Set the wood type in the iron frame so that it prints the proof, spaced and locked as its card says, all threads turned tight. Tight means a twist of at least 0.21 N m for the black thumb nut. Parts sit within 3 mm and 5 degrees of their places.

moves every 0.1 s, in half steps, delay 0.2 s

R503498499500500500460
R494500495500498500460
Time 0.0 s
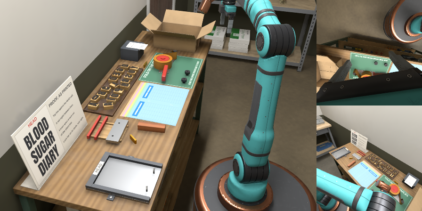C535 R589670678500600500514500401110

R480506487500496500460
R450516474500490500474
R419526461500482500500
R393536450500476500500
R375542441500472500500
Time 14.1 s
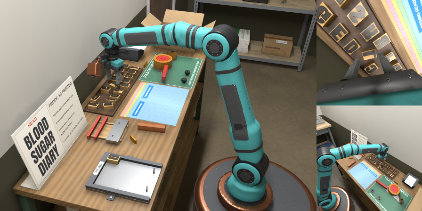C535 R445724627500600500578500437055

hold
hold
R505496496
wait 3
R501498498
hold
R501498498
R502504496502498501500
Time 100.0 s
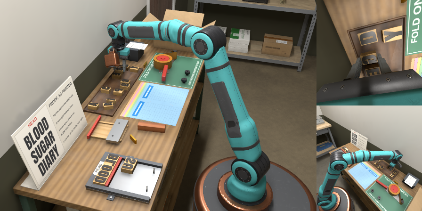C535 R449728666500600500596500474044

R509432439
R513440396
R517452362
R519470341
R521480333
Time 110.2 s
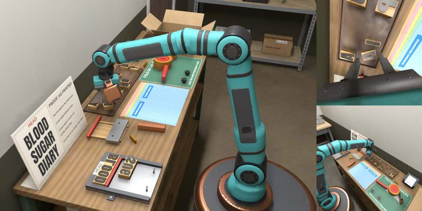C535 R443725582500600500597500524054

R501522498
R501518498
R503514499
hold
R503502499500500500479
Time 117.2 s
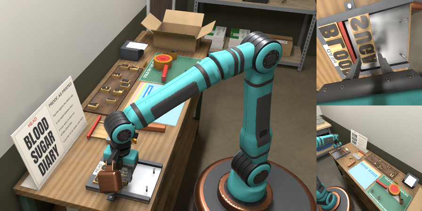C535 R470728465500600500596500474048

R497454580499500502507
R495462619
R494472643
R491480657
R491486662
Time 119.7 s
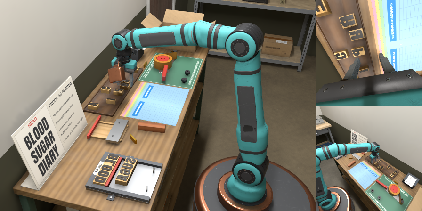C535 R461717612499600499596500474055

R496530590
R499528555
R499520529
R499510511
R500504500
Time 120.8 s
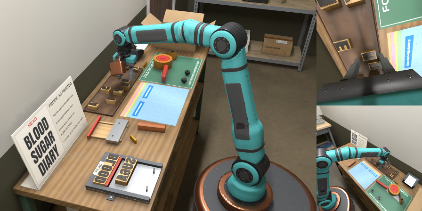C535 R459725637500600500596501474055

R502496496
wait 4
R504504497
R502512496
R501520498
R501522498
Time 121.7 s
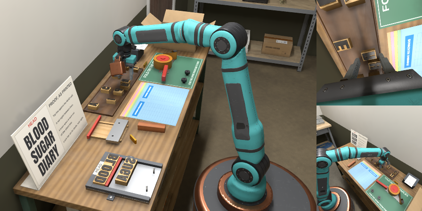C535 R459725637500600500596501474055

R503520499
R503514499
hold
R501500498500500500478
hold
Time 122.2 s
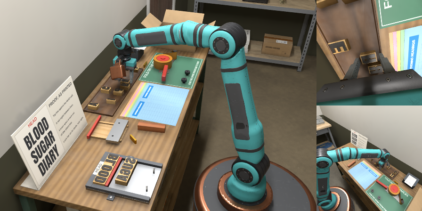C535 R459730637500600500596501474055

hold
R503498499
R503496499
R503488499
R503478499
R501460498
R501448494
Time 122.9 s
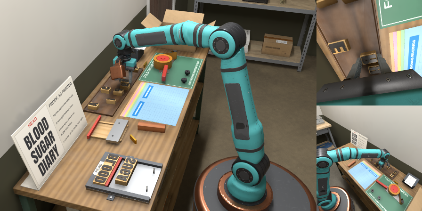C535 R459729637500600500596500474044

R503434472
R505430442
R507438398500500500500
R508454362
R508470340
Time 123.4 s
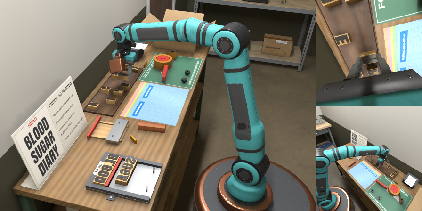C535 R459717629500600500596500474044

R509482334
R510488332
R510492332
R509492329
R509494329
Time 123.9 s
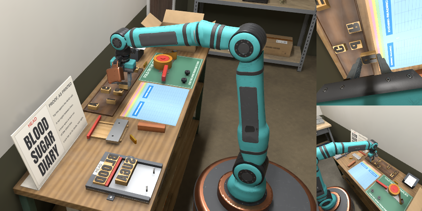C535 R461713595500600501596500474044

R509496329
R510496332
R510498332
R510496332
R509498329
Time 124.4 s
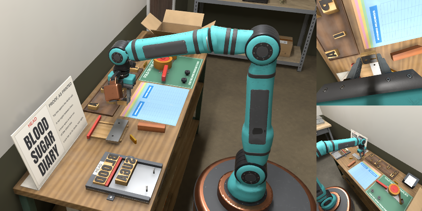C535 R463712563500600501596500474044

R509498329
R509498329
R508500331
R508502331
R508502331
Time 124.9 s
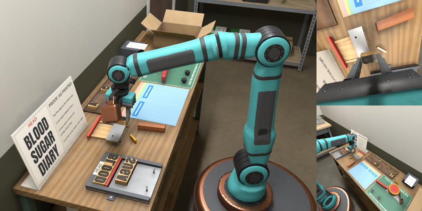C535 R465712527500600501596500474044

R508504331
R508504331
R508506331
R510508332
R508514340
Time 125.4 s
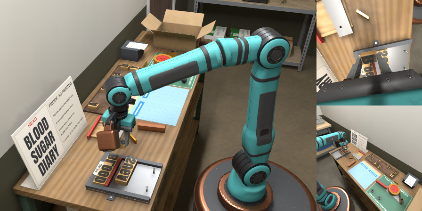C535 R466713492500600501596500474044

R508522353
R505530386
R504534419
R502528456
R501518480
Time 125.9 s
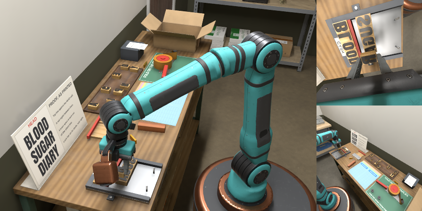C535 R468718460500600501596500474044

hold
R502502501
hold
hold
hold
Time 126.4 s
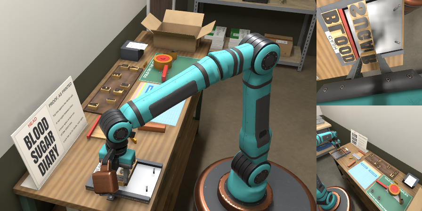C535 R468721457500600500596500474044

hold
hold
R501496503
R502496505
hold
R503498504
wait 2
R500502500
R500506500
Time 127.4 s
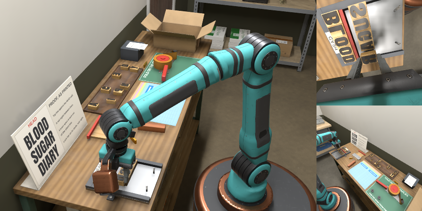C535 R468721458500600500596500474044

R500516500
R502520501
R503518504
R504512506
hold
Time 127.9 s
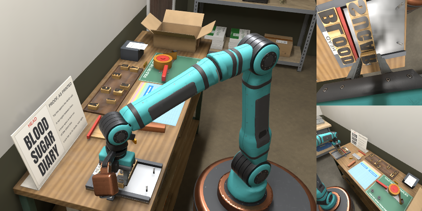C535 R468724457500600500596500474044

R504502506
R503506504
R503512504
R503516504
R503514504
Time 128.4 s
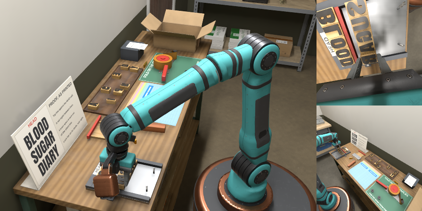C535 R468726458500600500596500474044

R503510504
R500506504
R500504504
hold
hold
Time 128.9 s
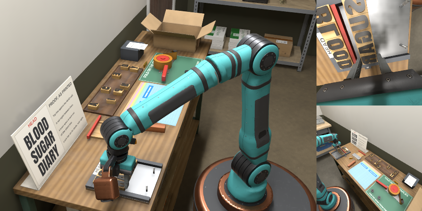C535 R468728458500600500596500474044

R503500504500500500510
R503500504500500500504
hold
hold
R502496501
R502492501
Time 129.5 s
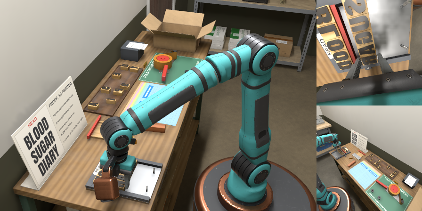C535 R468729458500600500596500474048

R502486501
R502474501
R502462505
R493450526
R482446552500500500486
R466454593500498500500
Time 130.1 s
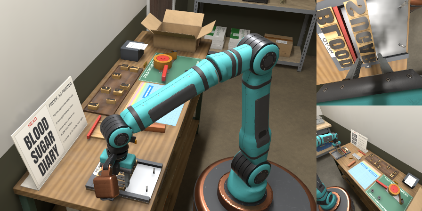C535 R468726458500600500596500474048

R453468622
R444480644
R442488652500498500500
R441494654503496499500
R442498657
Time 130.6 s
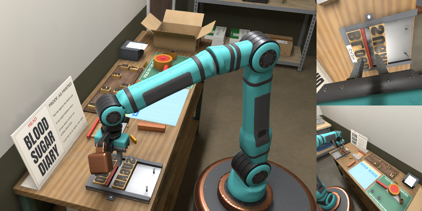C535 R461717476500600499597500475034

R441500654
R441500654502498501500
R443500655
R444504653502496501500
R446512645
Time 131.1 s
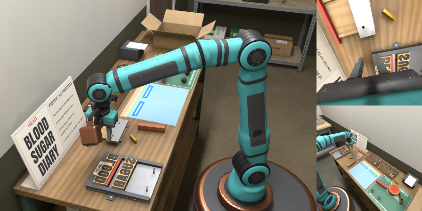C535 R447717512500600499597499477034

R451520630502496501500
R462532600
R475538566
R487534534
R495522513
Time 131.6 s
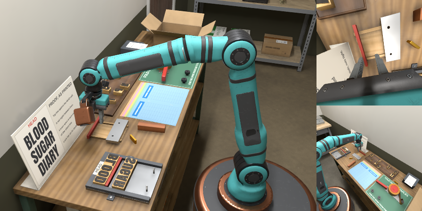C535 R437720538500600499598500479034

R501508503
R503502499
hold
hold
hold
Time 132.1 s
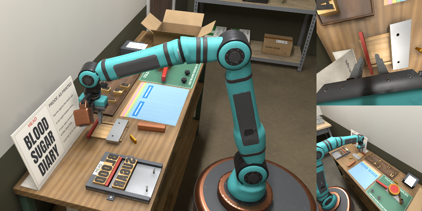C535 R435725542500600500598500479034

hold
hold
hold
R502498496
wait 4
R503506499
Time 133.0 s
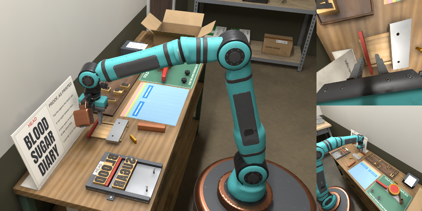C535 R435725542500600500598500479034

R503514499
R503522499
R503524499
R503520499
R502516501
hold
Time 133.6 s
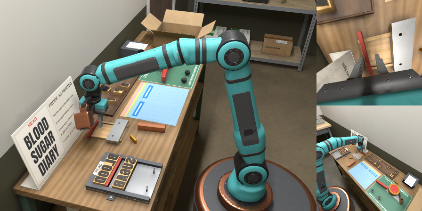C535 R435729542500600500598500479034

R500502500500500500466
R501498498
hold
R503498499
R503496499
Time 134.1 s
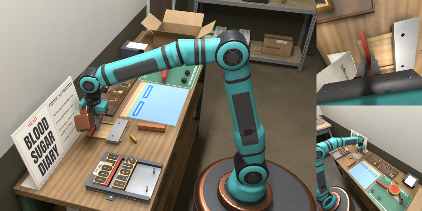C535 R435731542500600500598500479009

R503490499
R503480499
R503468499
R504456497
R509436487500498500500
R520420470500496500500
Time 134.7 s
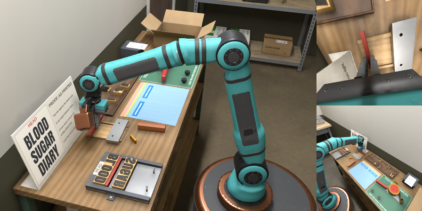C535 R435729542500600500598500479009

R545424433500494500500
R570442399500490500500
R588466372500488500500
R595480362500488500500
R596490361498488499500
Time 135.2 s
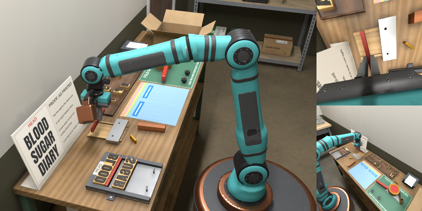C535 R443714530500600500599500483009

R596496361498488499500
R596498361498486499500
R596500361498486499500
R596500361498486499500
R595506362498488499500
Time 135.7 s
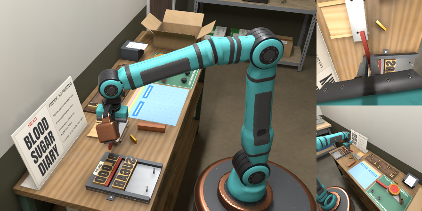C535 R461713504500600501600500491009

R590516369498488499500
R580528384498490499500
R560540414498492499500
R538546448
R519540476
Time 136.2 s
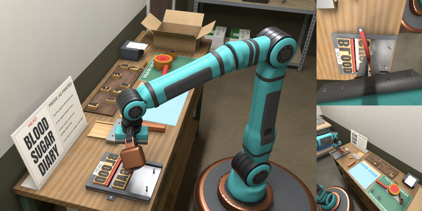C535 R480715476500600501600500500009

R507526490498498499500
R503512499
hold
hold
hold
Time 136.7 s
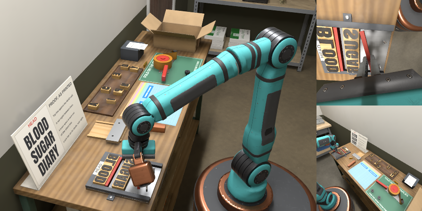C535 R485723469500600500600500503009

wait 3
R501498503
hold
hold
R503502504
R503510504
R503522504
R502530501
R500530500499502502500
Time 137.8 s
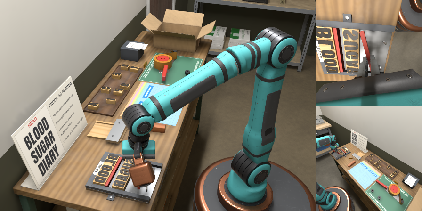C535 R485724469500600500600500503009

R499526502499506502500
R496516503499520502500
R491510504500534500500
R488504505500544500500
R488502505500544500500
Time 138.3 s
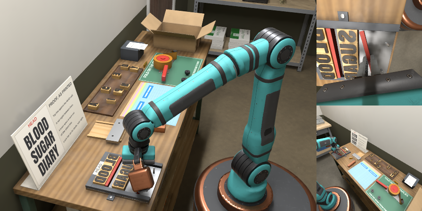C535 R485730469500600500600500499009

R494502504500530500500
R498500504500516500500
R501500503
hold
hold
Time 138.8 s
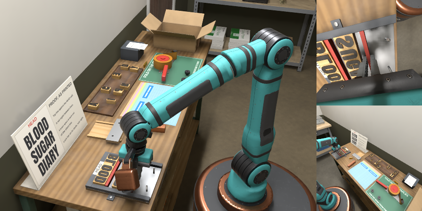C535 R482731470500600500597500474009

R504500502500500500510
R504500502500500500507
hold
hold
R502494501
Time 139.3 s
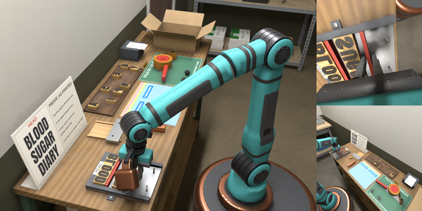C535 R483731470500600500596500473016

R502490501
R502476501
R502460501
R502452501500512500539
R504460500500532500500
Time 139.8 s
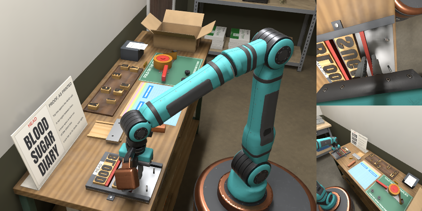C535 R483729470500600500596500473016

R507474499500562500500
R510484498500590500500
R513490497500608500500
R514492498500618500500
R514496498500620500500
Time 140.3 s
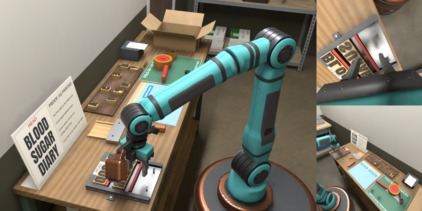C535 R484723469500600500580500440055

R514496498502620501500
R513500497502612501500
R512502499502598501500
R509504500499578502500
R507506499499554502500
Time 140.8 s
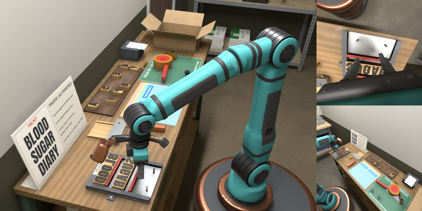C535 R486723469500600500506500400055

R504510500500532500500
R503514499
R502520501
R502528501
R502532501
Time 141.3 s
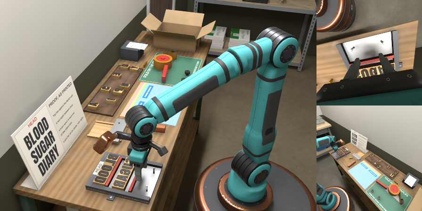C535 R487725468500600500473500404055

R502530501
R496520503
R490510506
R483502507
R478498507
